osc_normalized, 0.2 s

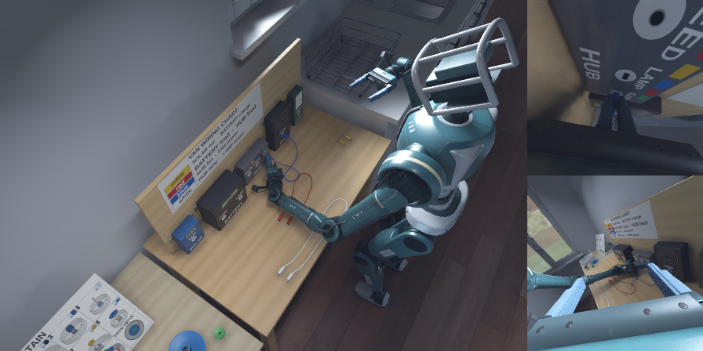R 366 -128 336, 42 90 -16, 87 -44 -23, 110. L 624 160 60, 71 -70 -1, 2 0 100, 9. Base. Camera -9 919 1314, 39 -44 -81, -81 -58 -7

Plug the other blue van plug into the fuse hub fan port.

[0.000, 0.000, 0.000, 0.000, 0.000, 0.000, -1.00, 0.015, -0.005, 0.000, 0.000, 0.000, 0.000, 1.00, 0.000, 0.000, 0.000]
